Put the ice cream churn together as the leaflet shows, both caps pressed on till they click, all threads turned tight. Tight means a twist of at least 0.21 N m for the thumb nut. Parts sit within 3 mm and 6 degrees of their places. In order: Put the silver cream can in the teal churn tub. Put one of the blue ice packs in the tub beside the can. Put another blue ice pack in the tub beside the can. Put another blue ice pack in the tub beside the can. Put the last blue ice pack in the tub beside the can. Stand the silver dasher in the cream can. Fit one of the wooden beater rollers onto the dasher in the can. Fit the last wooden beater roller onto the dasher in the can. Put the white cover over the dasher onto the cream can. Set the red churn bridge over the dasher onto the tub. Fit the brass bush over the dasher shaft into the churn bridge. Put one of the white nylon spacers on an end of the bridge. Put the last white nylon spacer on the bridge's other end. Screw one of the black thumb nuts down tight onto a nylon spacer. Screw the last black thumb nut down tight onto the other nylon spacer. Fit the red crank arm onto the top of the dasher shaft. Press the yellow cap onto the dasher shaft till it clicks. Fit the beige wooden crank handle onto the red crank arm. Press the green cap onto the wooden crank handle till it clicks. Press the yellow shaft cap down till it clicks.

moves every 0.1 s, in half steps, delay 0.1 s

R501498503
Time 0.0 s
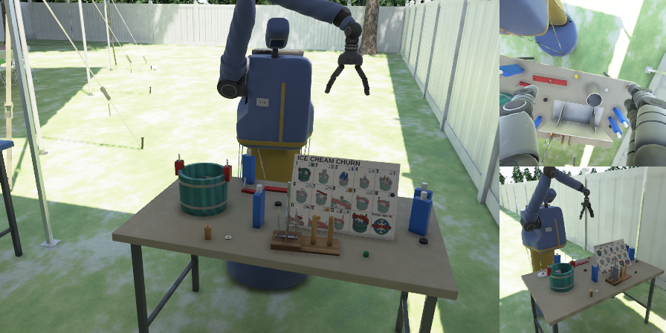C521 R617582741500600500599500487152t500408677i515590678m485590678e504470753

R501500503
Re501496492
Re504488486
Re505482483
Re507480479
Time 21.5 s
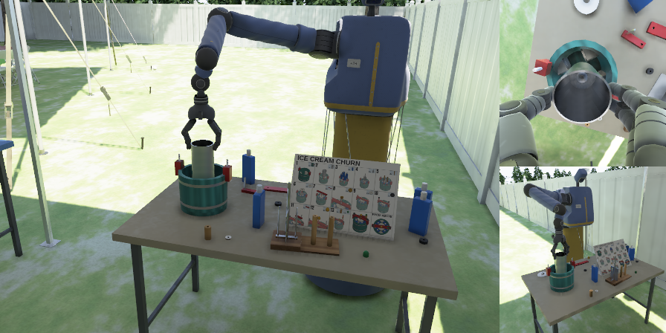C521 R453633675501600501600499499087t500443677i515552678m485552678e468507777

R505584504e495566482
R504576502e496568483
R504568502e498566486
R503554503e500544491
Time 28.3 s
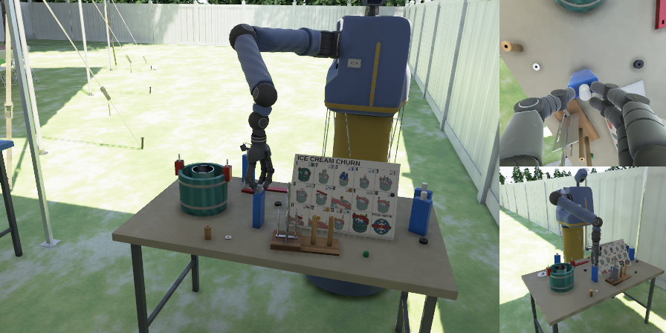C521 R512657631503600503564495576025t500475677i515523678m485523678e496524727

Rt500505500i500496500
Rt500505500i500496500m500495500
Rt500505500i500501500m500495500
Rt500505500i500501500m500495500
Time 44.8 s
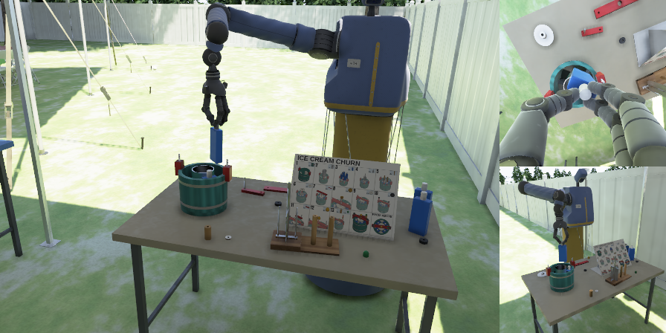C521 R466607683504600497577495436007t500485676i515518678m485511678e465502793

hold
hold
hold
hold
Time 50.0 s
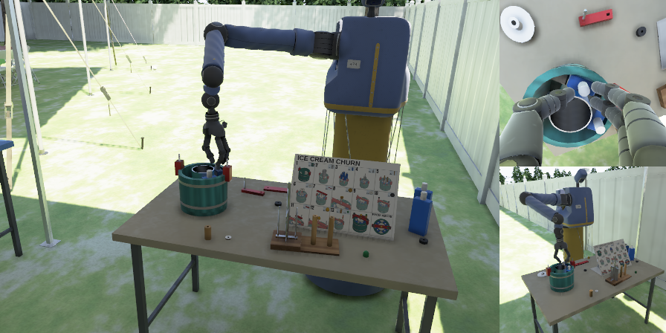C521 R467649683508600496575491435027t500475676i515524678m485525678e462523789

R551406483502504501500t500504499i500496499m500497500e508462486
R573418478502504501500t500509497i500493498m500493498e511468474
R590438474502504501500t500499501i500501501m500500501e513476466
R597454473500504500500i500503501m500502501e514480463
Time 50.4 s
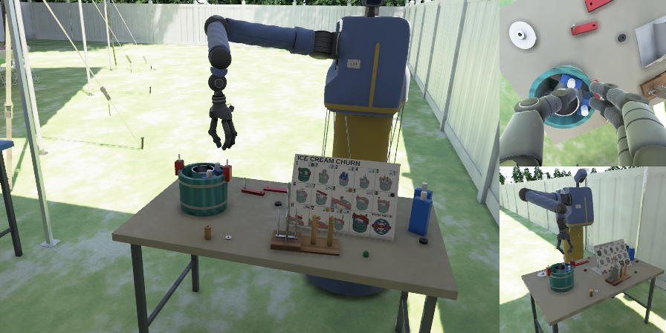C521 R476630680508600496574492433019t500479675i515520677m485521677e463515789

R604468472500504500500e516486453
R606478472501504498500e518490449
R610484470501504498500e520492443
R610490470500506500500e522496440
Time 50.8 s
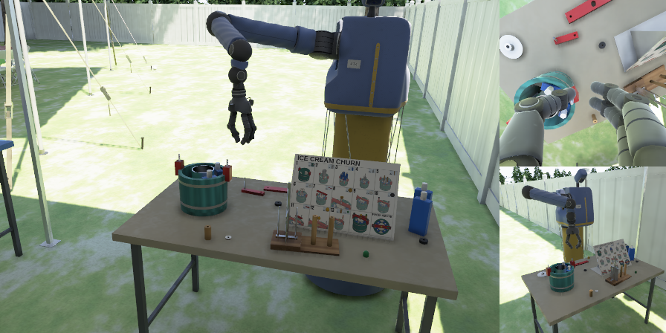C521 R497623674507600496571492431024t500476677i515523678m485523678e467511780

R607494471500506500500e525496439
R608498469500504500500
R608498469500504500500
R610498470500506500500
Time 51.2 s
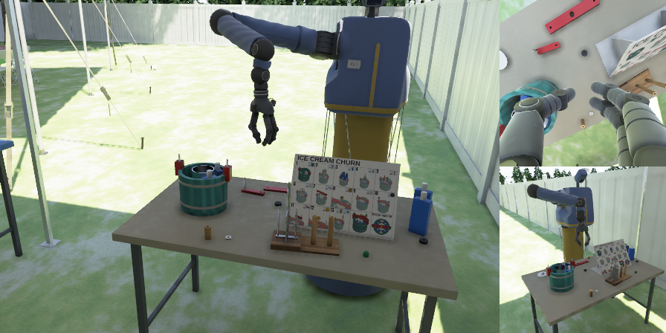C521 R519622667506600496569493428025t500476677i515523678m485523678e472509767

R610498470e534500432
R609500471500504500500e540498430
R610498470500506500500e546498426
R610498470e547500429
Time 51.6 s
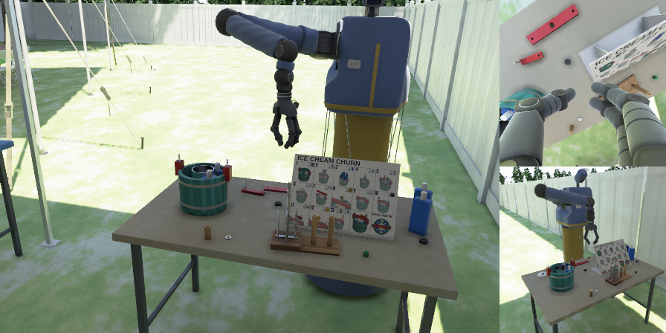C521 R542622661506600496566493425025t500476677i515523678m485523678e480508751

R608498469498504499500e551498429
R607500471498506499500e562476429
R610498470500506500500e569472428
R610496470500504500500e568488429
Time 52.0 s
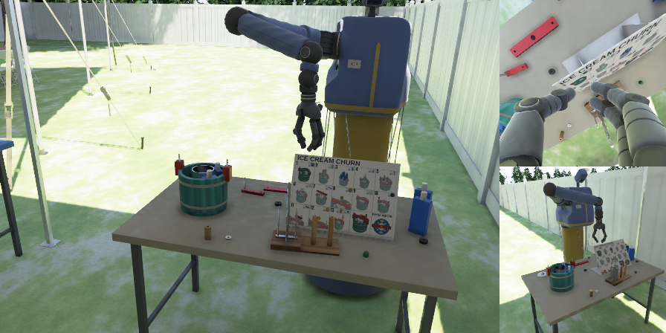C521 R564623654505600496563493423025t500476677i515523678m485523678e492505735

R607498471500504500500e565504432
R607500471500504500500e569508432
R608500469500506500500e573510434
R609500471497506501500e573510438
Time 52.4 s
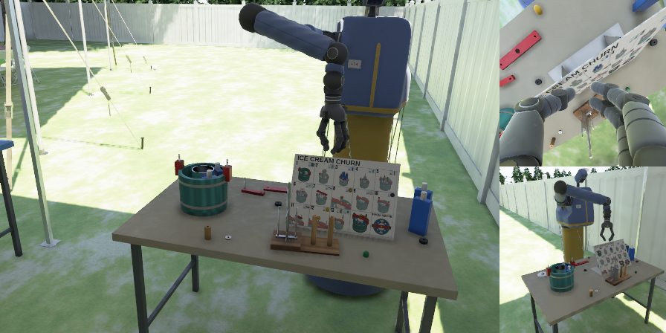C521 R587623647505600497561494421025t500476677i515523678m485523678e508503720

R609498471497504501500e577510440
R610498470500504500500e580512441
R608500469500506500500e583512445
R610500470e586512448
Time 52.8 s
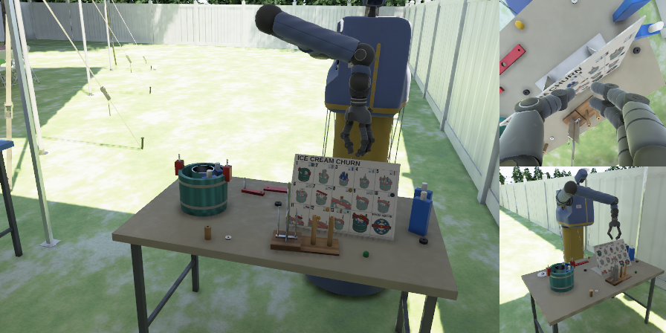C521 R610623640504600496558495418025t500476677i515523678m485523678e525504707

R610498470498504499500e590514450
R609500471500506500500e590514454
R607504471499506502500e594520456
R610510470497504501500e599522458
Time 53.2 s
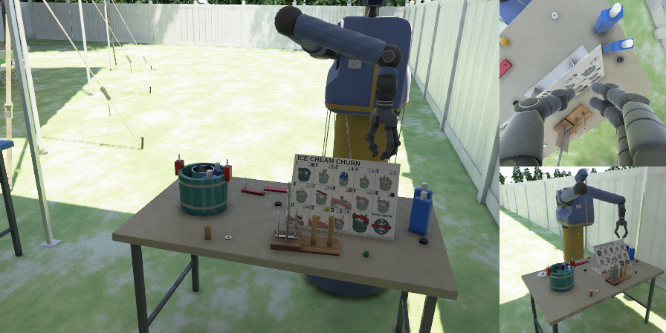C521 R632624634503600497554495416025t500476677i515523678m485523678e544506696

R607514471498504499500e599522463
R604520472498506499500e600524467
R602530473
R595544474499504502500
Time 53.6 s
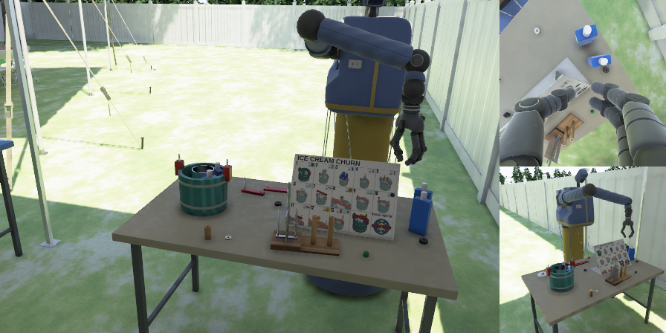C521 R654627627503600497551496414025t500476677i515523678m485523678e566510688

R577564479499504502500
R559578485498504499500
R532572492e535554489
R509554500
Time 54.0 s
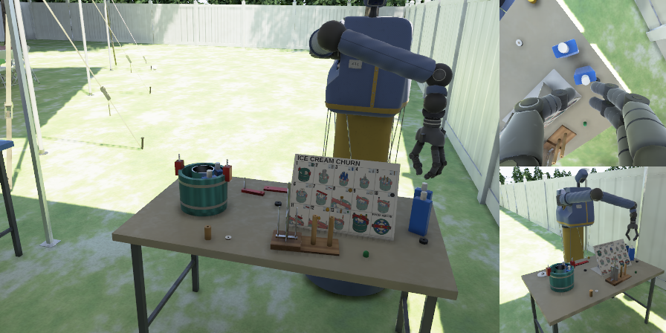C521 R671640622502600497549497413025t500476677i515523678m485523678e584521683

R500528504
R498512504
hold
R499498502
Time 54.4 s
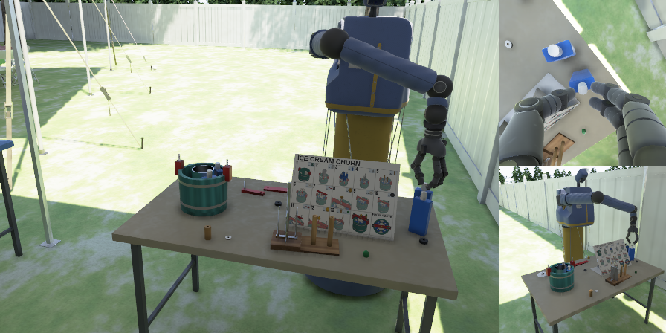C521 R673648621503600496548496413025t500476677i515523678m485523678e586525683

hold
hold
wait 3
R499500502
hold
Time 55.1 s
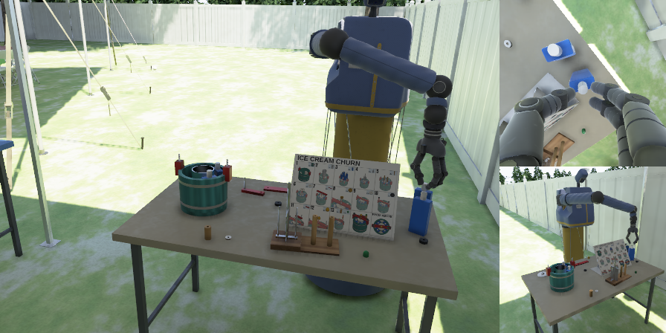C521 R672648621503600496548495413025t500476677i515523678m485523678e585526683

R499498502
hold
hold
R497518501499500502500
R493538501
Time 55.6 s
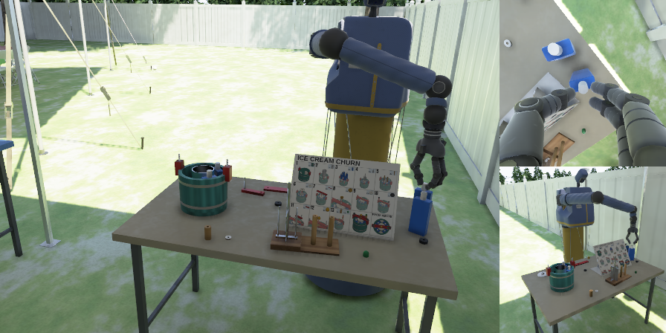C521 R672648621503600496548495413025t500476677i515523678m485523678e585526683

R495544502
R497534501
R499516502
R501504503
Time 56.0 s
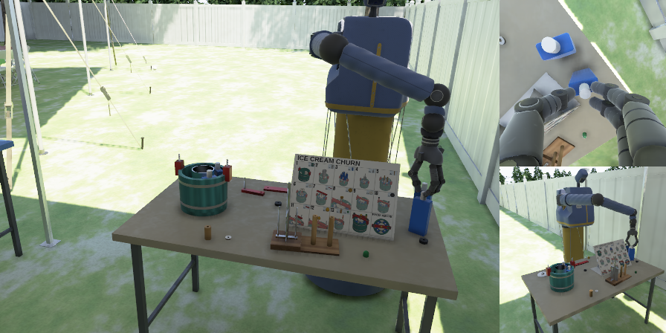C521 R671656621502600496548496413025t500476677i515523678m485523678e586531682

hold
Rt500505500i500496500m500496500
Ri500495500m500495500
R499498502502500501500t500505500i500495500
